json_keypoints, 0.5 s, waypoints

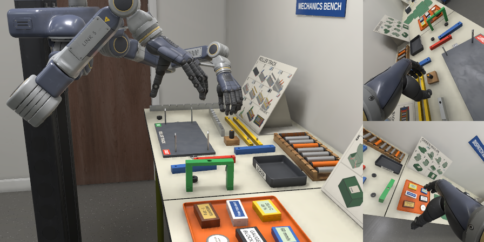R 419 -418 308, 0 0 -100, 100 0 0, 96, tips 15 -12 123, 21 106 124, 4 106 125, -13 107 122, -28 104 102. L 522 154 122, -1 0 -100, -42 91 0, 48, tips 15 -16 124, 21 -78 126, 4 -79 125, -12 -79 122, -28 -81 109. Base. Camera 546 -1353 511, -12 95 -28, 99 12 -2
{"right": {"points": [419.6, -418.0, 428.3, 361.4, -417.9, 308.4, 477.4, -417.8, 308.2], "thumb": [14.9, -12.0, 123.1], "index": [21.1, 105.6, 124.2], "middle": [3.9, 106.3, 125.3], "ring": [-12.5, 106.7, 121.6], "little": [-28.1, 104.4, 102.2]}, "left": {"points": [522.8, 154.4, 242.0, 507.3, 185.1, 122.1, 536.0, 123.2, 121.9], "thumb": [15.2, -15.6, 124.4], "index": [20.9, -78.3, 125.6], "middle": [4.1, -79.3, 125.4], "ring": [-12.4, -79.1, 121.7], "little": [-27.5, -81.1, 109.1]}, "base": [0.0, 0.0, 0.000]}

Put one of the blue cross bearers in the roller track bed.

{"right": {"points": [419.6, -418.7, 428.2, 361.4, -418.5, 308.2, 477.4, -418.5, 308.1]}, "left": {"points": [625.6, 31.5, 170.9, 618.3, 63.6, 50.9, 632.6, -1.2, 51.0], "thumb": [15.2, -15.9, 124.5], "index": [20.9, -77.5, 125.6], "middle": [4.1, -77.2, 125.4], "ring": [-12.4, -77.7, 121.7], "little": [-27.4, -79.8, 109.1]}}
